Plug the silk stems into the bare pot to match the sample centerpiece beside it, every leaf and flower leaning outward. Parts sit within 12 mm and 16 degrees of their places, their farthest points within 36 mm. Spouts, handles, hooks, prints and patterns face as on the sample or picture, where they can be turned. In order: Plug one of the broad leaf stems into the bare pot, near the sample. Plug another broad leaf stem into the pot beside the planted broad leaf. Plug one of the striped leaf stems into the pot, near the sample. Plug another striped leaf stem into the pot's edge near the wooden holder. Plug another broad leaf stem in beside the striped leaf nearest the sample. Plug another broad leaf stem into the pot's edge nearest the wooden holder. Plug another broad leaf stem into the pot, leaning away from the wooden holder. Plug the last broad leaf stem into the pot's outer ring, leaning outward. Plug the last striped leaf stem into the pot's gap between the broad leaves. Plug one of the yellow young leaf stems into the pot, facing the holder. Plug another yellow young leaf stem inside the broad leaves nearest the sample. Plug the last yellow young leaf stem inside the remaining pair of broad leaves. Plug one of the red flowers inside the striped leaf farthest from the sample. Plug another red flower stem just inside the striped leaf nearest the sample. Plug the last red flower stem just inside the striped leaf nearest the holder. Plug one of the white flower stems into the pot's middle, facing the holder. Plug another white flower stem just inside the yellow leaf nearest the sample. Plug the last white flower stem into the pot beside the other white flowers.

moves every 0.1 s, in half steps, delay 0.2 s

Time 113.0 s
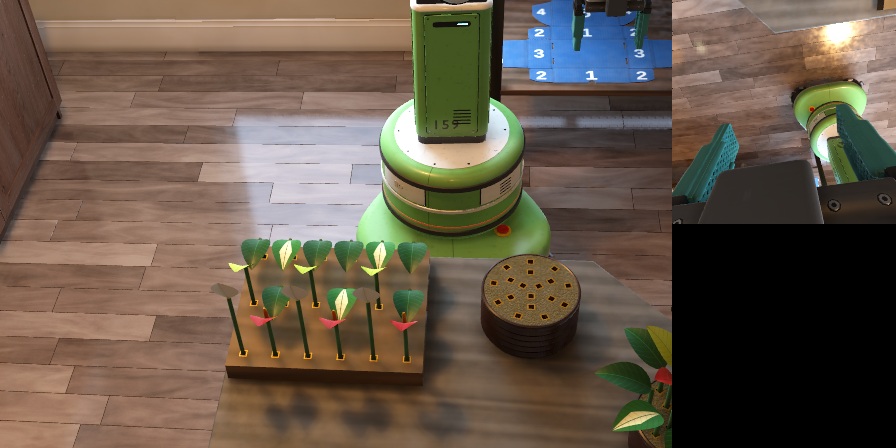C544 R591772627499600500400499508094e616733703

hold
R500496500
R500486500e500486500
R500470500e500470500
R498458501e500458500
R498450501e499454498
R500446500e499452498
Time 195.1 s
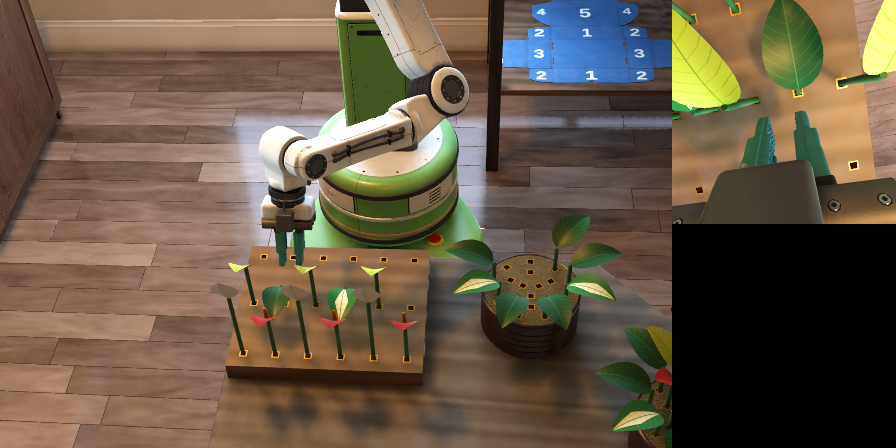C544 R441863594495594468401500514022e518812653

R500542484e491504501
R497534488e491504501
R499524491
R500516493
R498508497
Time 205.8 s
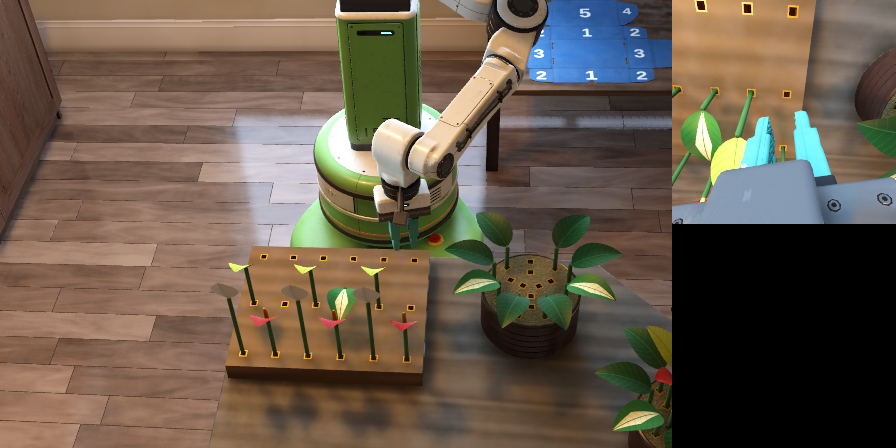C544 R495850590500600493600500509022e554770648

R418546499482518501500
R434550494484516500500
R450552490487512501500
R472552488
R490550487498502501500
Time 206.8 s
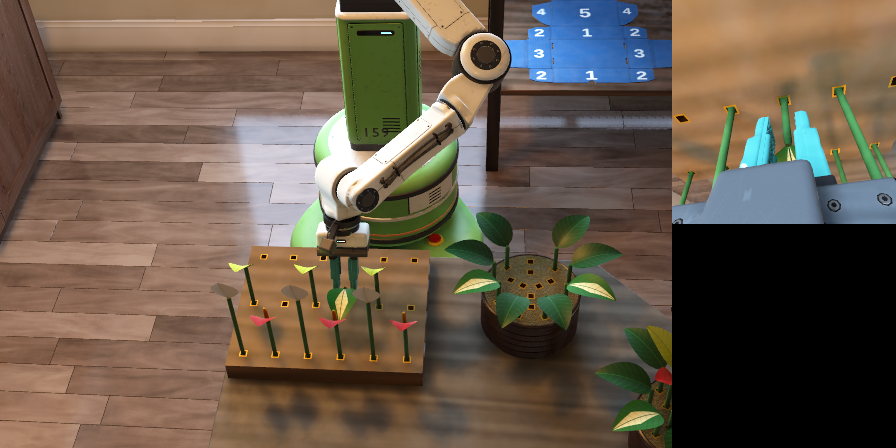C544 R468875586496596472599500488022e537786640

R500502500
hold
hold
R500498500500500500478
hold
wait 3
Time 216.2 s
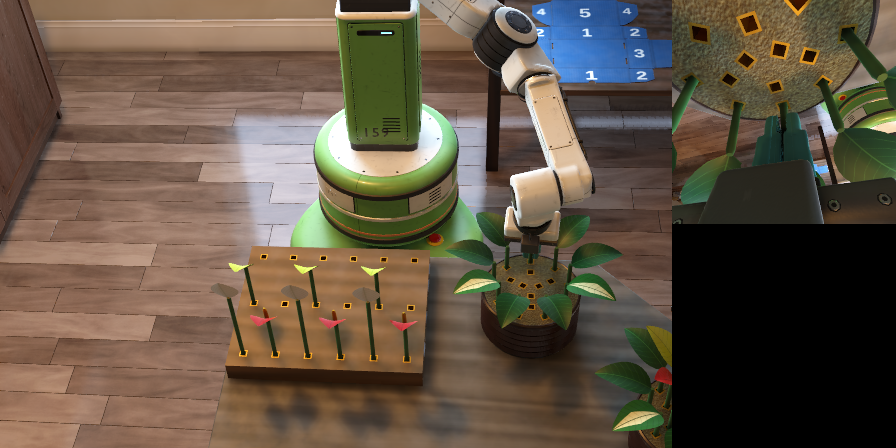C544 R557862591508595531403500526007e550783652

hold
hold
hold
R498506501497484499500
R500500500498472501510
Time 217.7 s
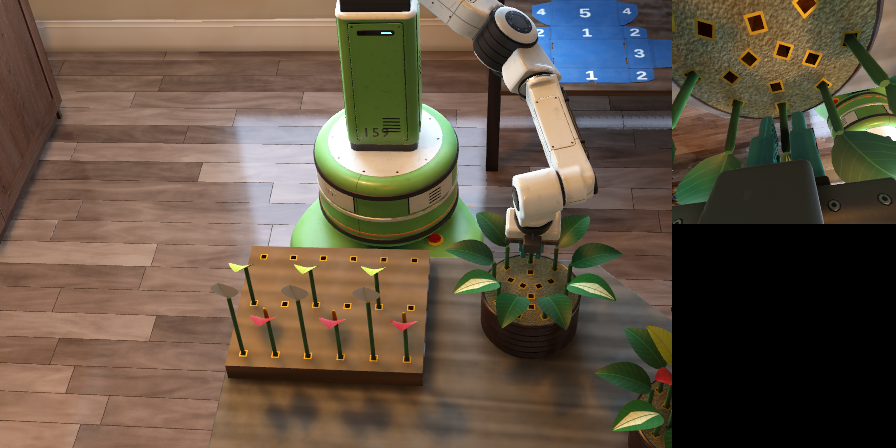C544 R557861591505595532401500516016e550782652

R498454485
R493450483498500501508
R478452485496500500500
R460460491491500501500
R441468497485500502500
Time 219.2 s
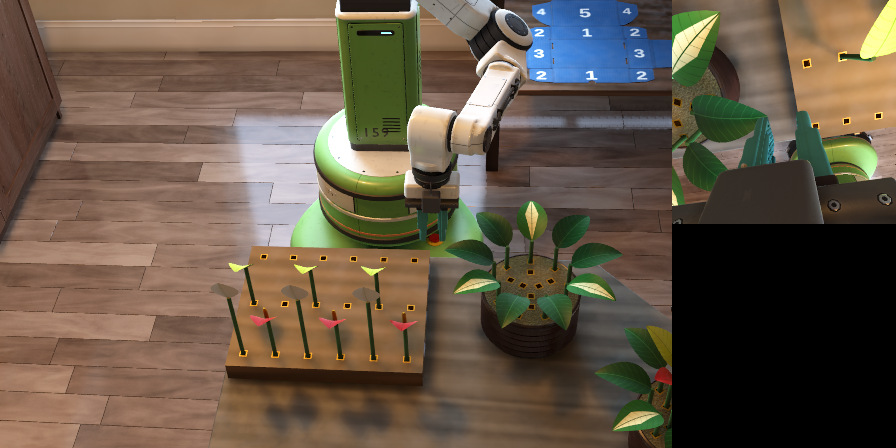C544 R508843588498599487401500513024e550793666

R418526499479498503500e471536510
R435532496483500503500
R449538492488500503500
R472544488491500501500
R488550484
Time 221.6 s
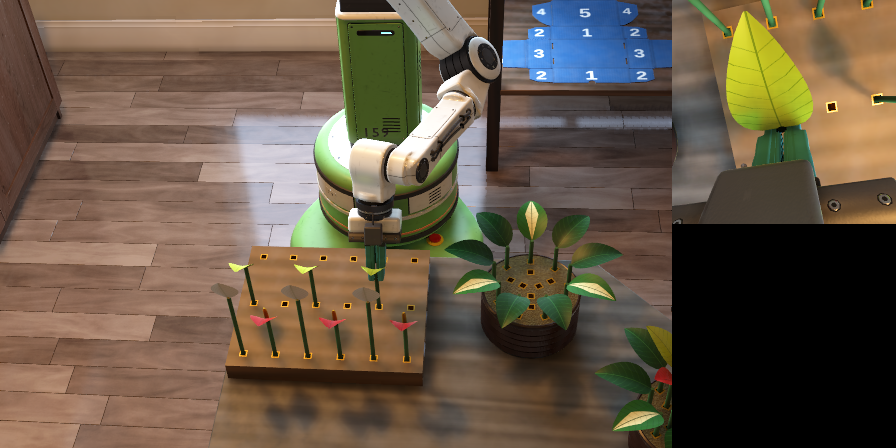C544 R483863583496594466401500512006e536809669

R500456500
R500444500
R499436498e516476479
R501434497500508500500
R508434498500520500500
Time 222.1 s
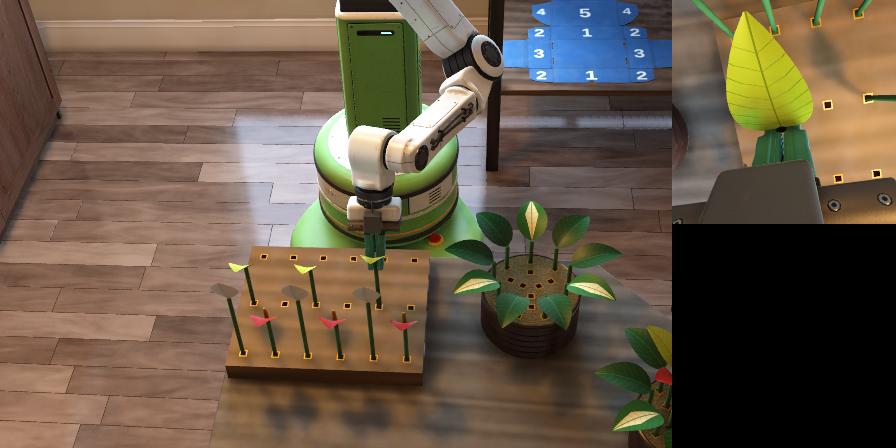C544 R483856583496594466401500512006e538807668

R515438498500530500500
R522442499498534501500
R529444497498538501500
R536448498500538500500
R540452498500538500500
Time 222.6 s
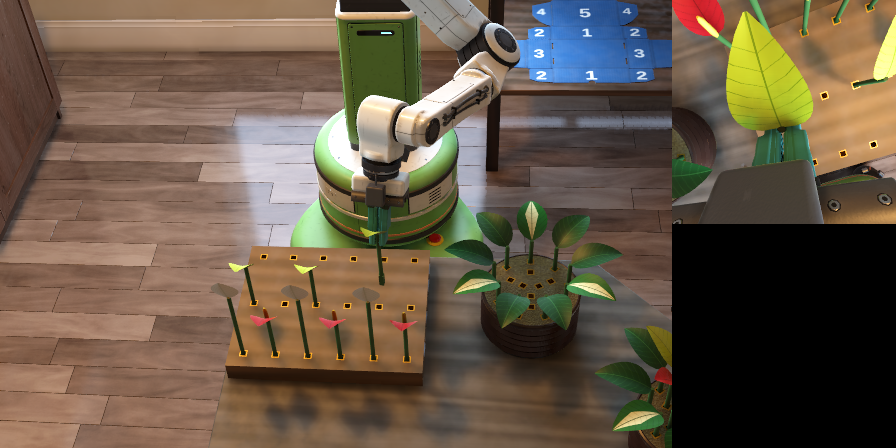C544 R486837582489594467405500531006e546798664

R543454498498538501500
R546458499498538501500
R548462500500540500500
R552466498500540500500
R555468499500538500500
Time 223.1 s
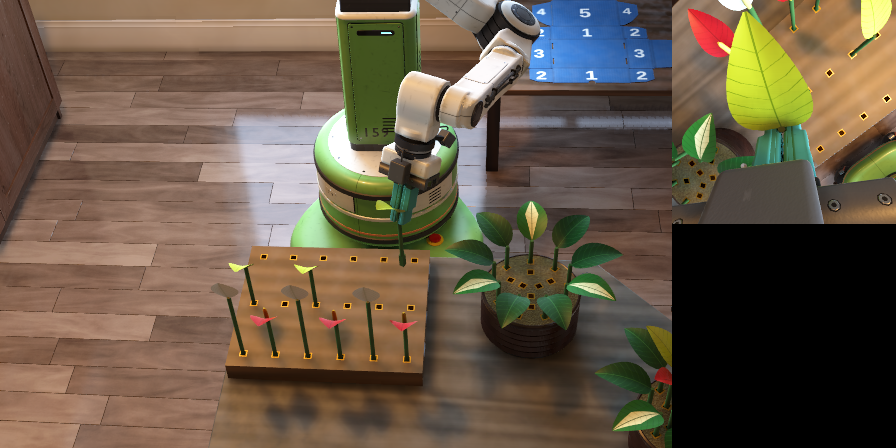C544 R497824582477593472422500563006e554787666

R555474499498538501500e522466506
R556478498498538501500
R559482498500538500500
R557486499500538500500
R557494499500538500500
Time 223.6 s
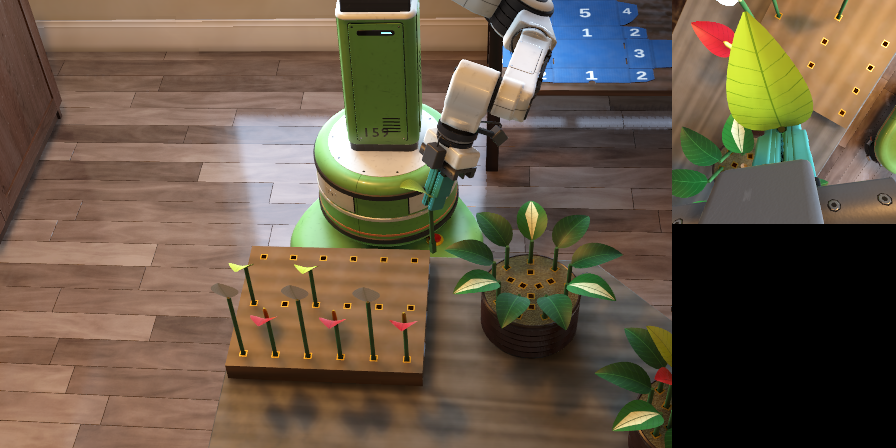C544 R512817581468593481449500586006e560778667

R557500502500538500500
R556502500500538500500
R553508500500540500500
R551514501500540500500
R549518502500538500500
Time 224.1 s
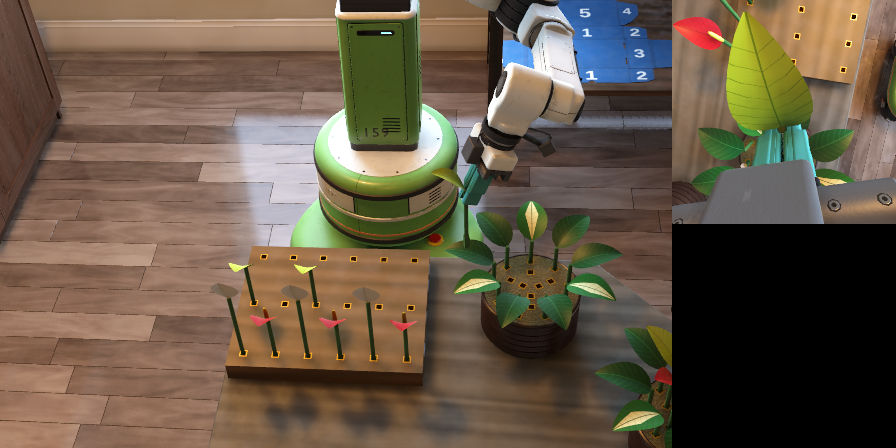C544 R527815581463593493482500598006e562773665

R547520501500538500500e497482479
R541524499500538500500e495482475
R537528500498538501500e493484472
R531532501500540500500e487490470
R526534501499540498500
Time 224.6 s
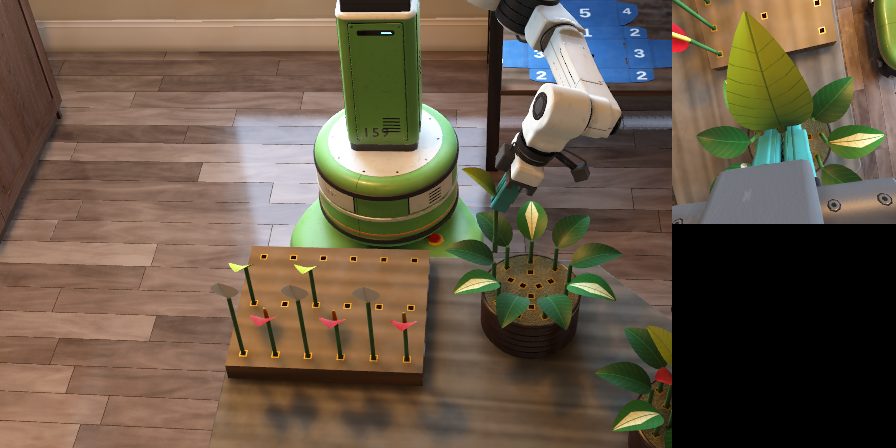C544 R539820581462592506515500599006e561769659

R519534501500538500500
R514534501500536500500
R510534501500534500500
R505530501500526500500
R501526502
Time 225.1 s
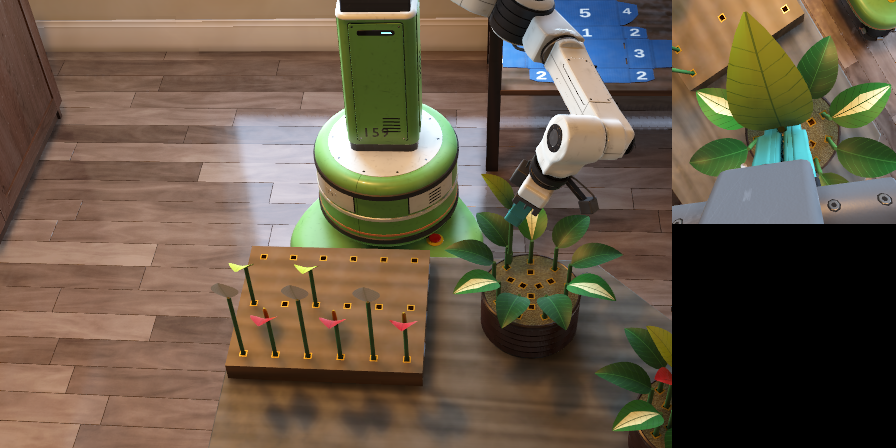C544 R546829581466592520551500586006e557768651

R501518502
R500508500
hold
hold
hold
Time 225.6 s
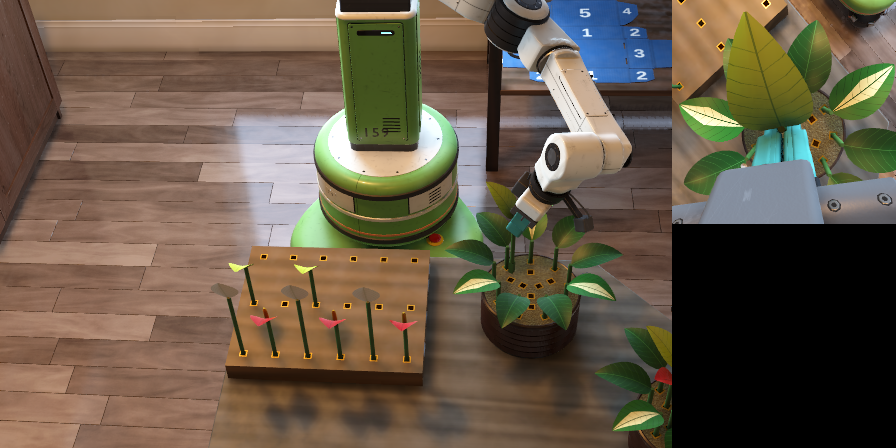C544 R547835581469592524561500579006e555769648

R500514500
R500526500
R498528501
R500522500500502500500
R500524500500508500500
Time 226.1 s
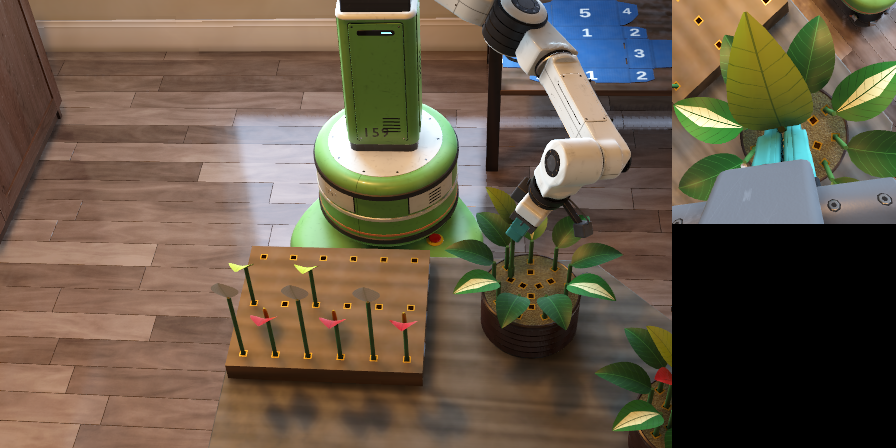C544 R547839581468592524561500579006e554771648

R499528498499514498500
R498530501499516498500
R498532501499512498500
R498532501500508500500
R498530501
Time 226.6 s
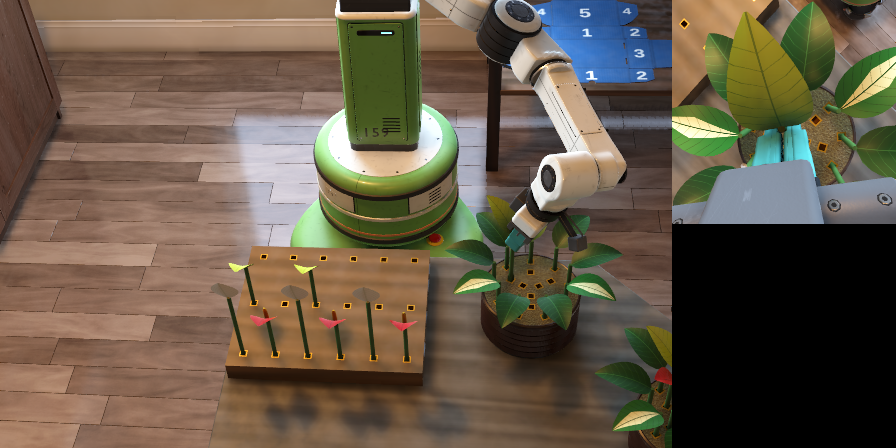C544 R547845581471592527568500573006e551773645

R498522501
hold
hold
R499506503497486499500
R501502502497476499510
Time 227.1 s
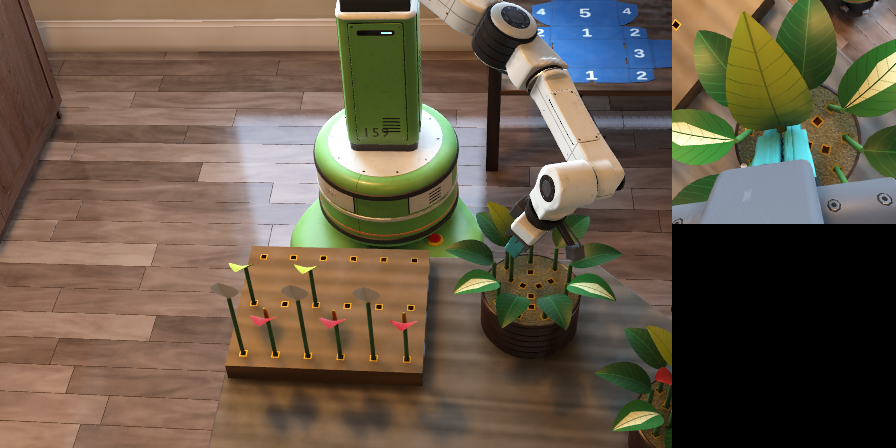C544 R547848581471592528570500572006e548774643

R500500500498482501509
R500500500500492500500
hold
hold
R503490498
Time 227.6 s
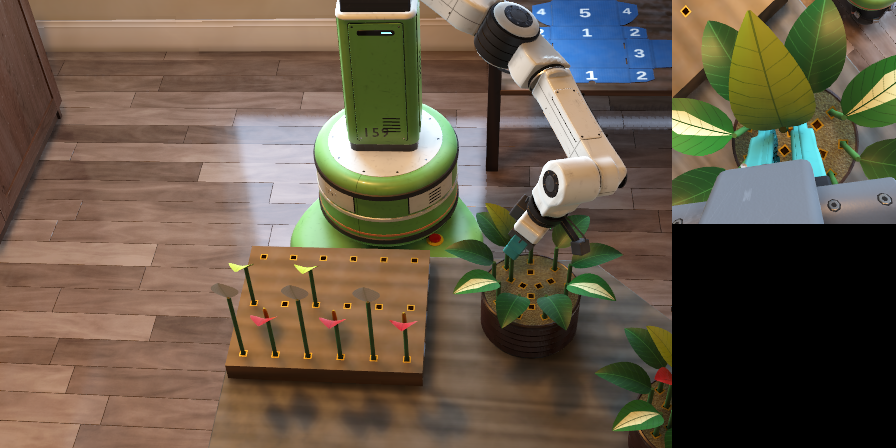C544 R547849581468592524561500579016e550775646

R504480495e506484499
R508470493e508478493
R511462491
R516454488
R516450488500498500508
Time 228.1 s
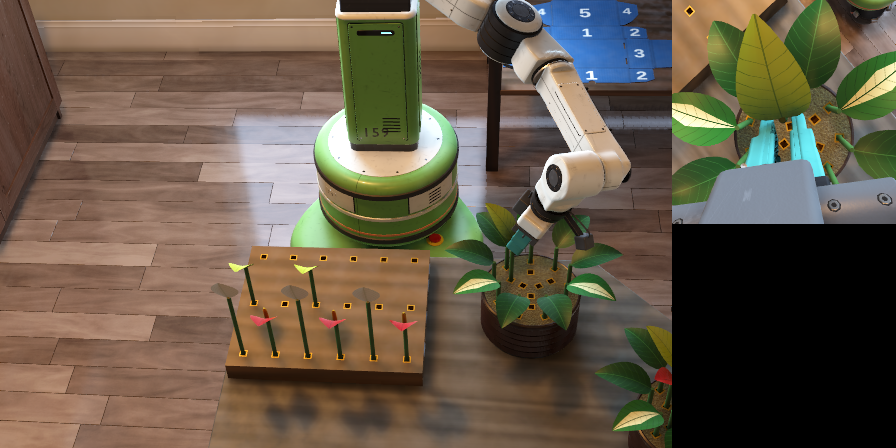C544 R549844580469592524561500579015e551773645

R505450488500488500500
R491454492500476500500
R478460494499466498500
R469466495499462498500
R460472498500462500500e520506535
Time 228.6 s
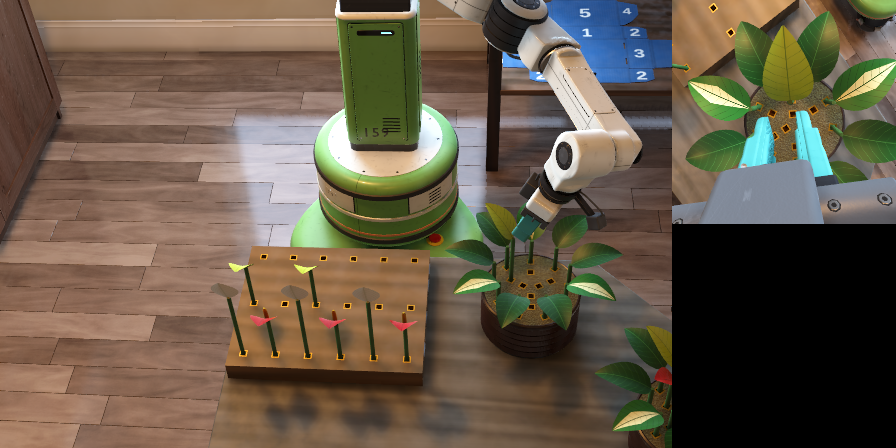C544 R549831577466592520551500586023e553767645

R450474501500462500500
R443480505500462500500
R437484506500462500500
R433488508500460500500
R427492510500460500500
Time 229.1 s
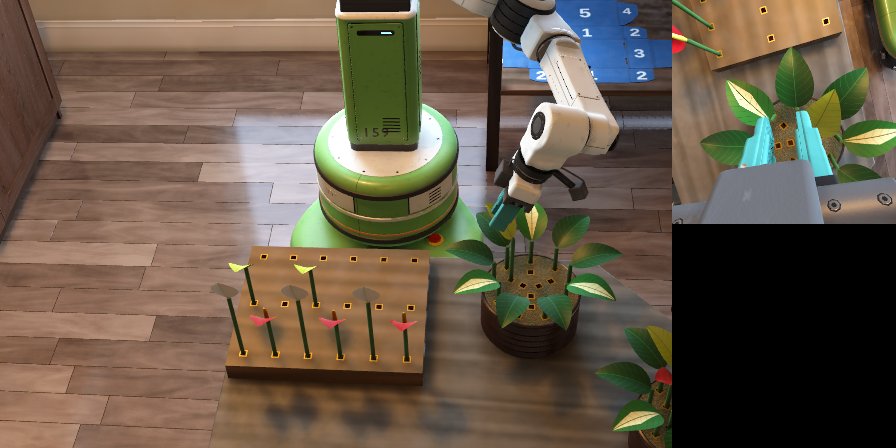C544 R537825577463593507517500598023e558770655

R424498512500462500500e501526530
R420502514500462500500e499526526
R419506516500462500500e495530524
R418510517501462502500e489532518
R417512516501460502500e486532512
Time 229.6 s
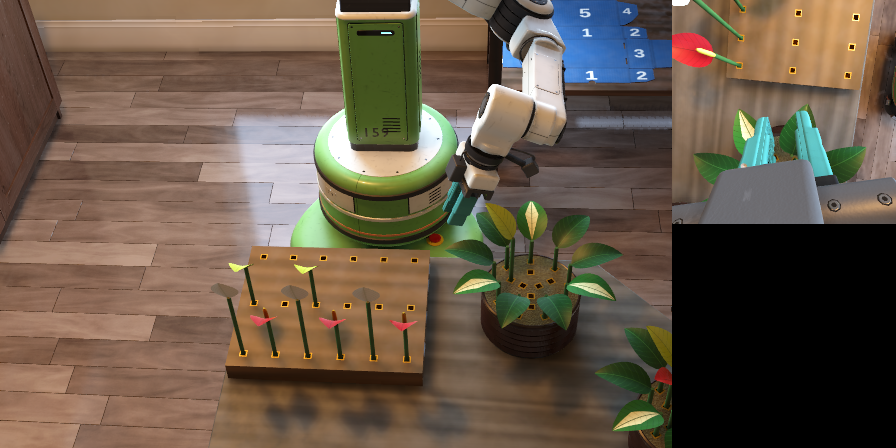C544 R517824580464593493482501598023e559777663

R416514518500460500500e483532507
R414518519500462500500e480534502
R416520518500462500500e476532495
R418524517502462499500
R419524516502462499500
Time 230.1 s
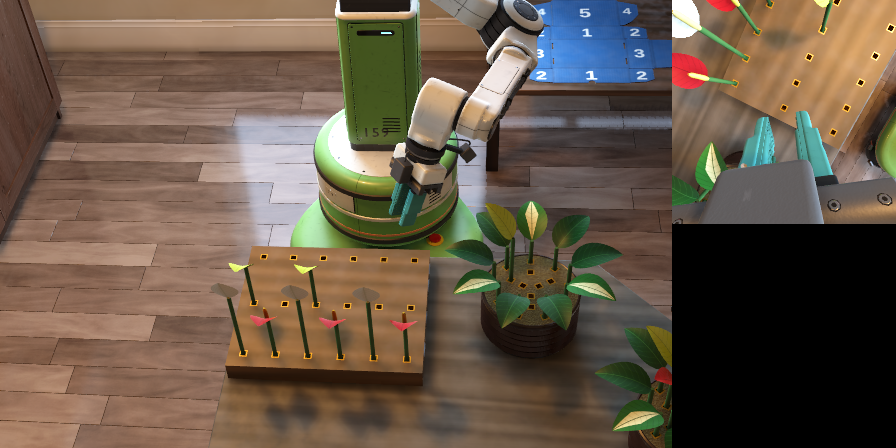C544 R494828585469593480448500586023e555786666

R421526515501460502500
R424528516501460502500
R428530516500462500500
R432534514502462499500
R437536511502460499500
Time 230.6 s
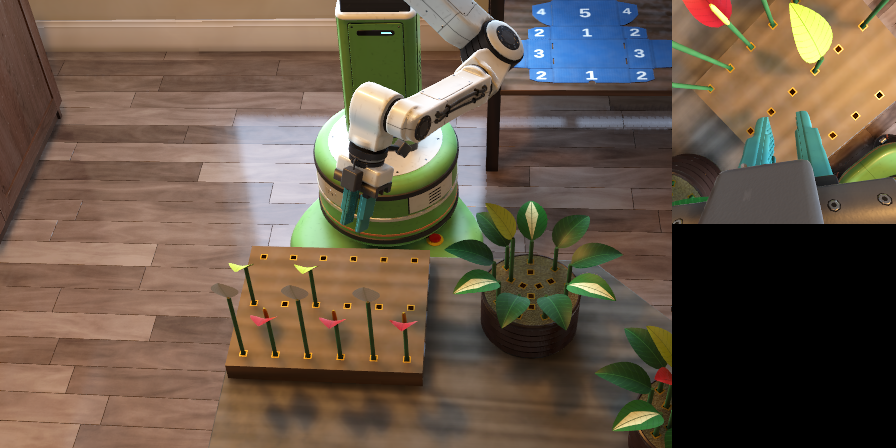C544 R473835589478593472421500562023e546796663

R442538508500460500500
R449538504500462500500
R457540502500462500500
R466544497500464500500
R475546493500470500500e460524498
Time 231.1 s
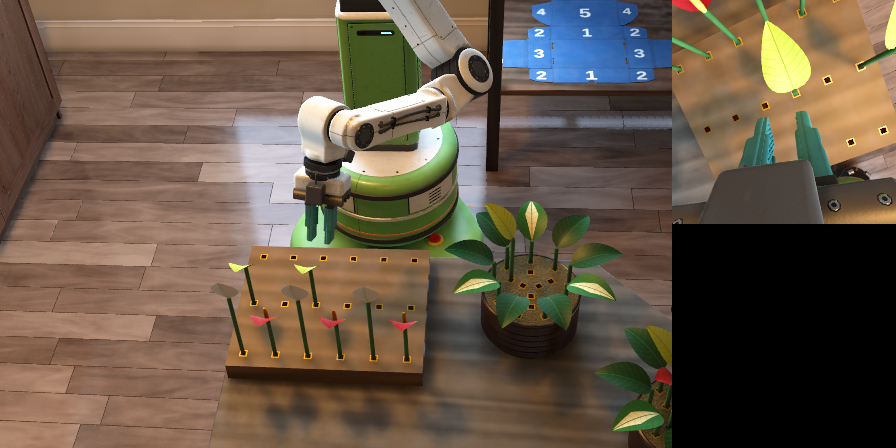C544 R457845591489594466405500530023e531808659

R486548487500482500500
R495548484
R498542485
R497534488
R497526490
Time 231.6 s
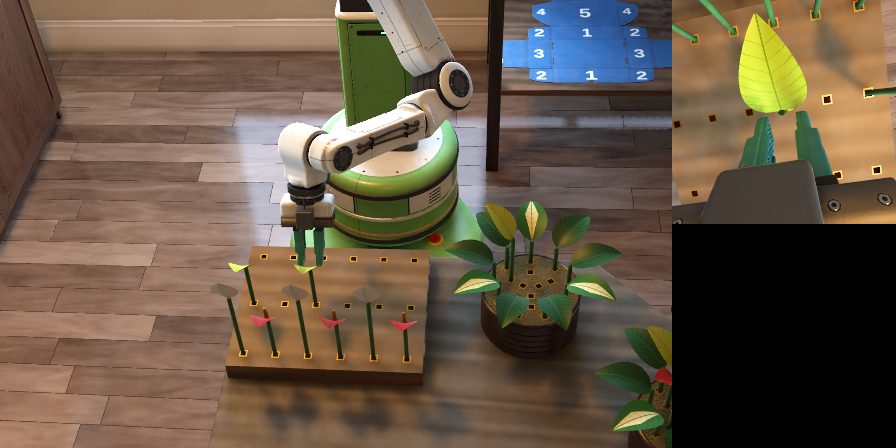C544 R453858589496594465401500512023e521814659

R499518494
R501508497
hold
hold
hold
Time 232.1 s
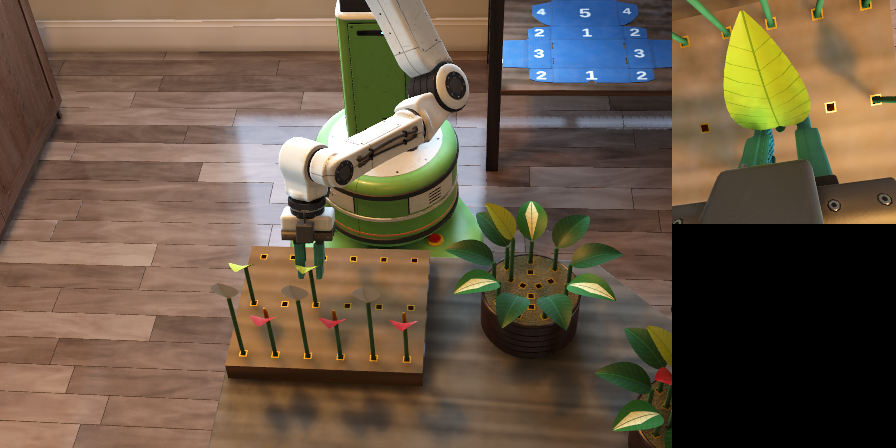C544 R452863587496594465401500512023e520815660

R500498500500500500476
hold
hold
hold
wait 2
R500494500
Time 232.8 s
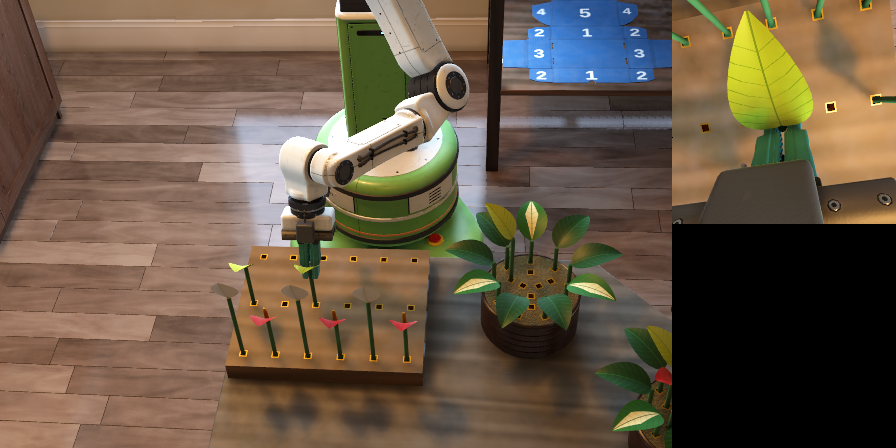C544 R452863587496594465401500512007e520815660

R500484500
R500468500
R500454500
R499444498
R499436498e506480471
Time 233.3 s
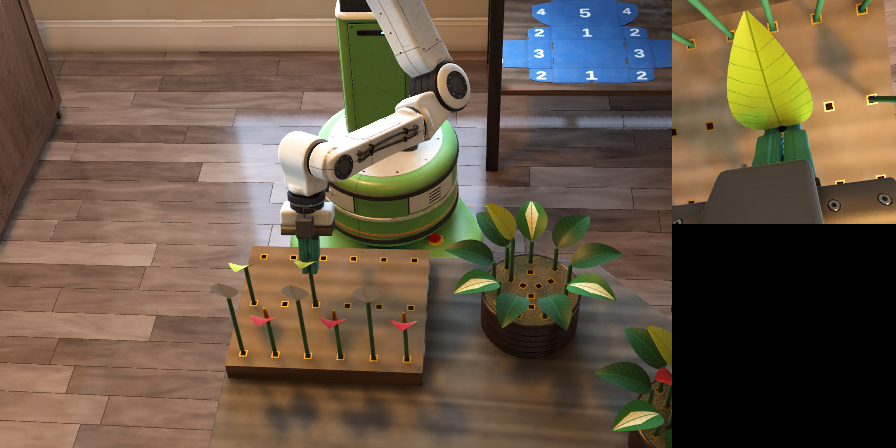C544 R452859587496594465401500512006e520814659

R510432497
R529430495
R548430491
R565432488
R578436487
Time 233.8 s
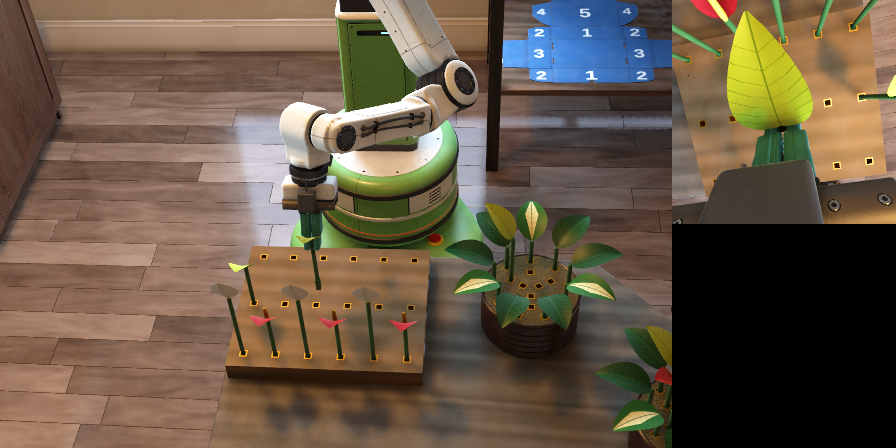C544 R457841586496594465401500512006e523809653

R587438487498500501500e555466512
R594444483
R598450483
R601456483499500498500
R603460482497500499500
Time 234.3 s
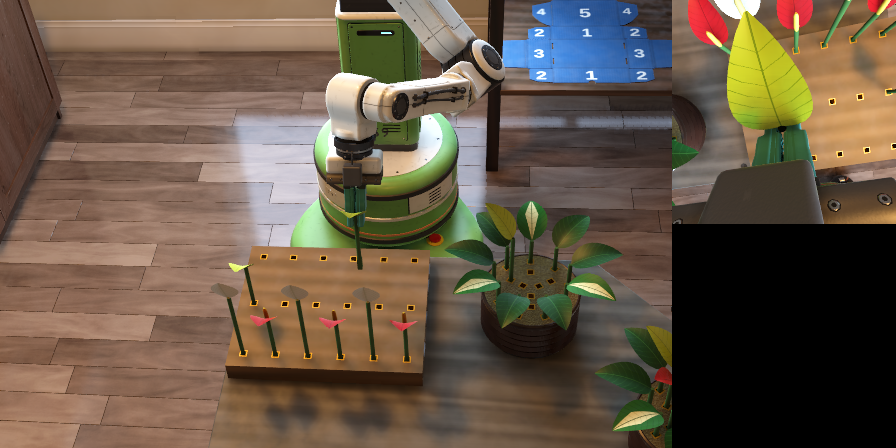C544 R479825582495593464401499512006e536801655

R605466481e546470531
R606474480
R608482479497500499500
R608490479
R608498479497500499500
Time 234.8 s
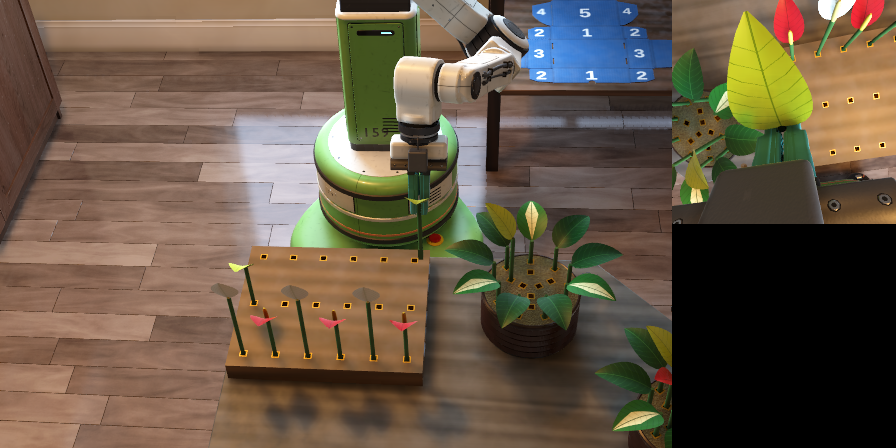C544 R504816577495593463401500513006e548794663

R607510478e521484525
R603524478e516488521
R595536477497500499500e509496516
R587544478
R577550481
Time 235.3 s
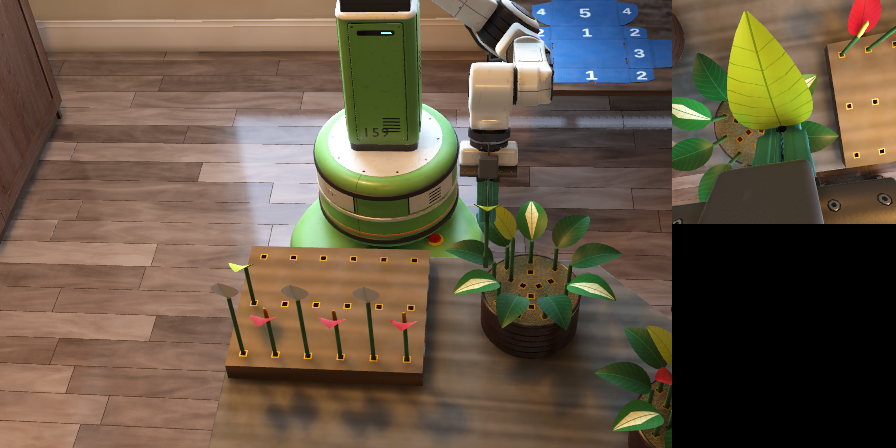C544 R535819570495592462401500513006e554790670

R561552486
R548548486
R531540489
R513530495
R503520501
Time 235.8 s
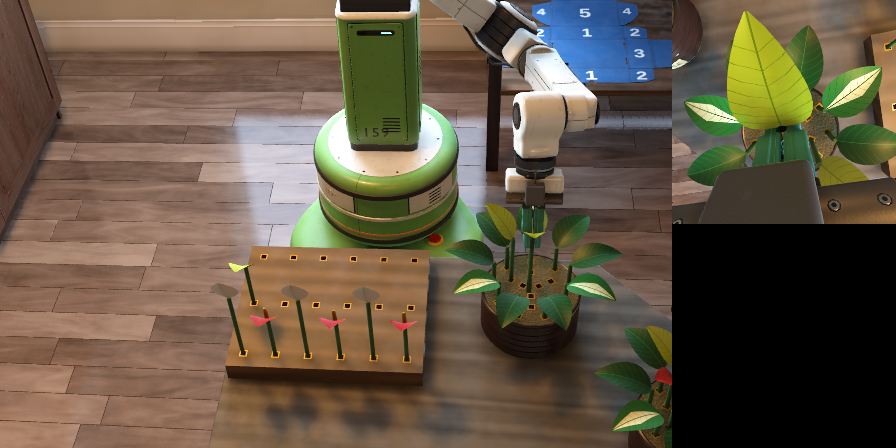C544 R553832566495592461401500513006e554791671

hold
hold
hold
R497512499
R496526498499502503500
